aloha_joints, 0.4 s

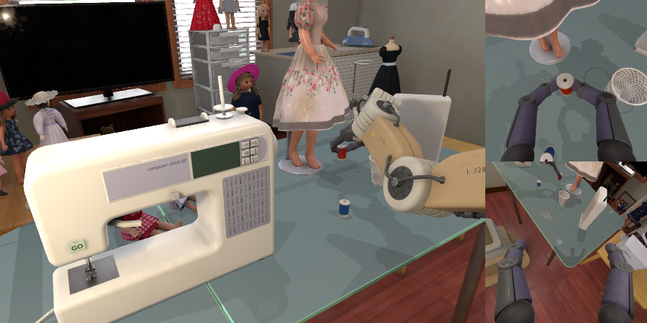R joints 77 119 -50 117 -54 49 149, 294 -441 1136, 58 57 -58, 80 -55 25, 126, tips 0 -74 146, 0 74 147. L joints 55 -1 -23 64 -32 -66 131, 658 96 932, 68 -19 -71, -27 -96 -1, 11, tips 0 14 146, 0 -14 147. Torso joints 473. Camera -41 716 1299, 84 -36 -40, -41 -91 -4
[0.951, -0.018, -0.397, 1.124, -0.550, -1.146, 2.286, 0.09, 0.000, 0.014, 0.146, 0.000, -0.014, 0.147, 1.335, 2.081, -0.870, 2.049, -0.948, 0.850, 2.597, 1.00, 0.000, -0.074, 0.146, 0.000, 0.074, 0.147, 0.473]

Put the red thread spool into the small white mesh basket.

[1.017, -0.173, -0.428, 1.026, -0.617, -1.179, 2.300, 0.00, 0.000, 0.008, 0.144, 0.000, -0.006, 0.144, 1.336, 2.082, -0.867, 2.050, -0.949, 0.851, 2.599, 1.00, 0.000, -0.074, 0.146, 0.000, 0.074, 0.147, 0.472]
